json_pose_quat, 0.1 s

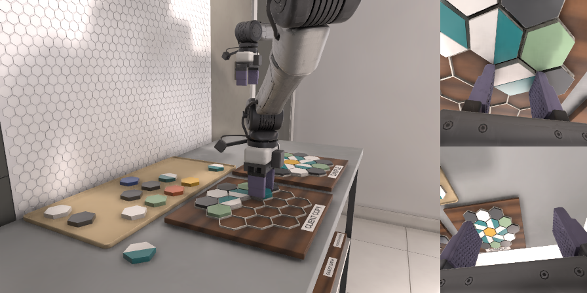R 230 -230 266, 0 0 -100, 0 -100 0, 94. L 6 200 39, 0 0 -100, 1 -100 0, 47. Base. Camera -243 872 309, 46 -86 -23, -88 -47 0
{"right": {"position": [0.230, -0.230, 0.266], "rotation": [0.000, 1.000, 0.000, 0.000], "gripper": 0.094}, "left": {"position": [0.006, 0.200, 0.039], "rotation": [0.000, -1.000, -0.003, -0.001], "gripper": 0.047}, "base": [0.000, 0.000, 0.000]}

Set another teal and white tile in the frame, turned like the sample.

{"left": {"position": [0.006, 0.200, 0.038], "rotation": [-0.002, -1.000, -0.003, 0.002], "gripper": 0.062}}
